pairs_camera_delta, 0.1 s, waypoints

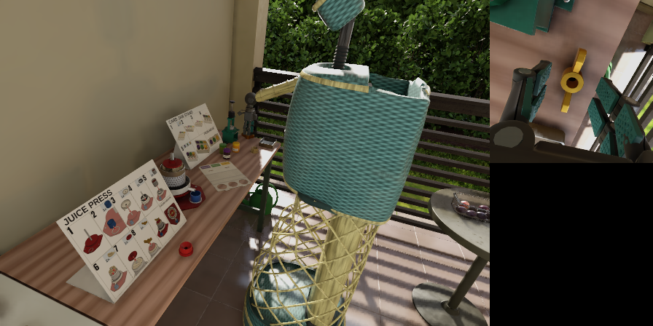R 24 -225 1970, -8 88 46, 33 -41 85, 60. Base. Camera 774, 8 -88 -47

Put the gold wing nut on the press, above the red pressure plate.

position x=-2 y=+22 z=+13 rotation rx=+0.3 ry=-0.1 rz=-0.6
